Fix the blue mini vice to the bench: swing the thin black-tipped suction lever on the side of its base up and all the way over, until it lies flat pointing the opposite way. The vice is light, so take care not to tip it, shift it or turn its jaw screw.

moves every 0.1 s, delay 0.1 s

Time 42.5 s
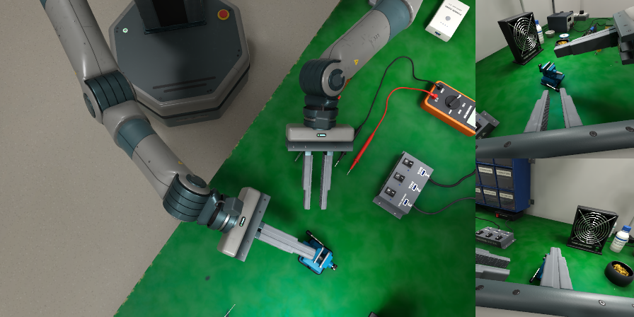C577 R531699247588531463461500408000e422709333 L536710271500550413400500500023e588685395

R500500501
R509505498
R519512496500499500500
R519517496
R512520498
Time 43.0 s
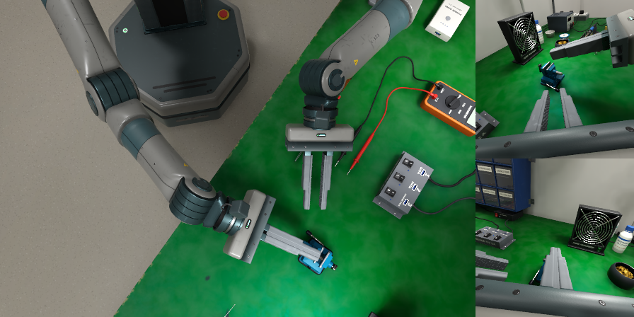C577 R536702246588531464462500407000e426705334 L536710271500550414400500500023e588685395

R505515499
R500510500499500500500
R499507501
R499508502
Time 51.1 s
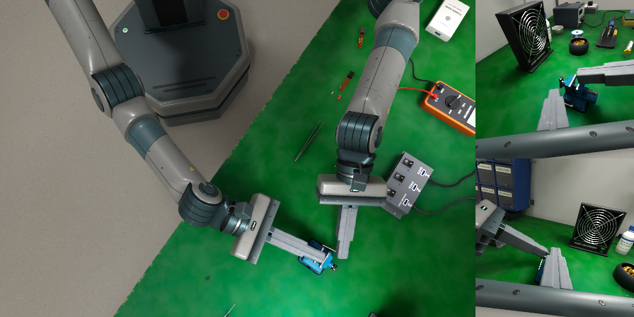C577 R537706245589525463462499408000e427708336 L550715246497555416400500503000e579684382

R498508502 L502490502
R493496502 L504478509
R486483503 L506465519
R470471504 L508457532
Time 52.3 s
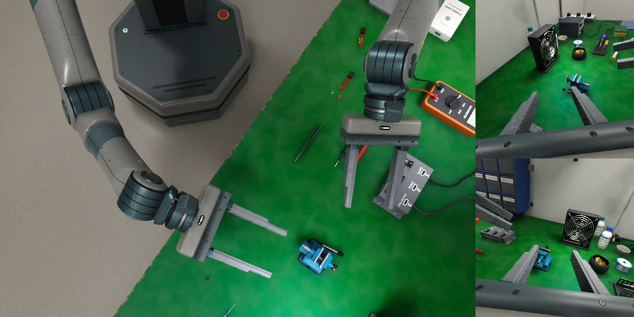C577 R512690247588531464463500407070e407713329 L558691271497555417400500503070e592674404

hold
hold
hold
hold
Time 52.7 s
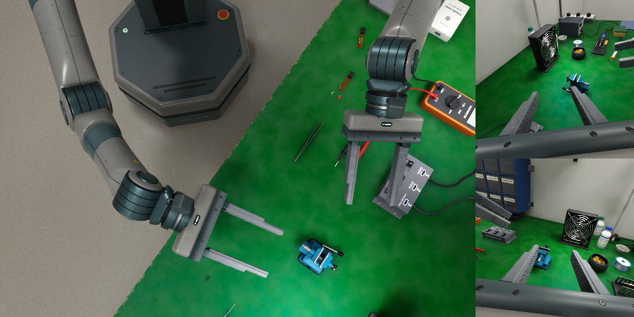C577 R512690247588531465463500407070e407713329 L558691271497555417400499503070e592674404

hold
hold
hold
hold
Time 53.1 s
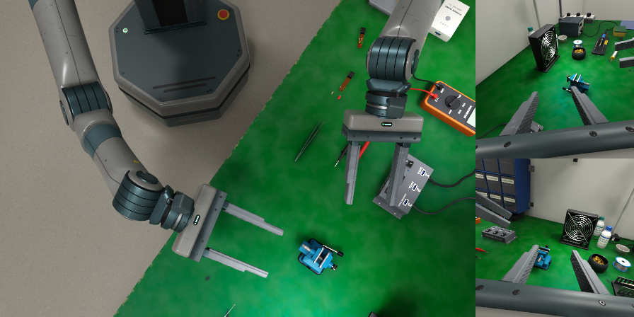C577 R511690247588531465463500407070e407713329 L559691271497555417400499503070e592674404

hold
hold
hold
hold
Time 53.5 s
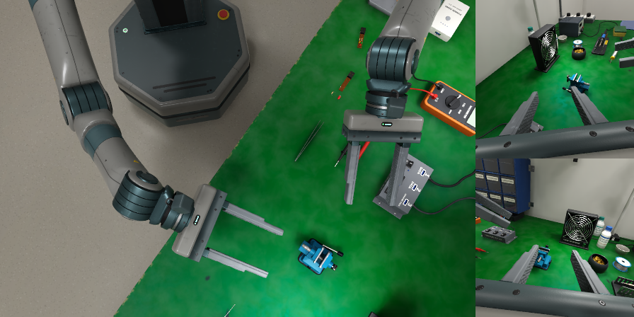C577 R511690247588531465463500407070e407713329 L559691271497555417400499503070e592674404

done
